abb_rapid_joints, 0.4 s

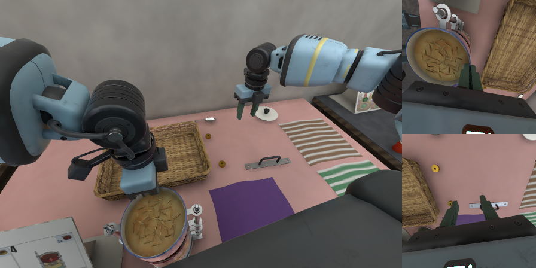R joints 123 48 -108 81 100 -82 31, 565 -340 983, 0 2 -100, 1 -100 -2, 49. L joints 141 16 -110 118 -67 67 -4, 350 26 1027, -2 -1 -100, 100 -10 -2, 3. Torso joints 452. Base. Head -18 46. Camera 163 -25 1368, 66 -22 -72, -31 -95 0
T_ROB_R: MoveAbsJ [122.9,47.6,-108.3,81.4,100.2,-81.6,31.4], vmax, fine, tool0;
T_ROB_R: g_MoveTo 49.4;
T_ROB_L: MoveAbsJ [140.6,16.2,-110.5,117.9,-67.4,67.4,-3.7], vmax, fine, tool0;
T_ROB_L: g_MoveTo 3.4;
Set_torso [452.0];
Set_base [0.0,0.0,0.0];
Set_head [-18.1,45.8];

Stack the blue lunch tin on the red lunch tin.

T_ROB_L: MoveAbsJ [139.4,15.8,-111.2,117.8,-68.4,66.6,-3.4], vmax, fine, tool0;
T_ROB_L: g_MoveTo 0.3;
Set_base [0.1,0.0,0.0];
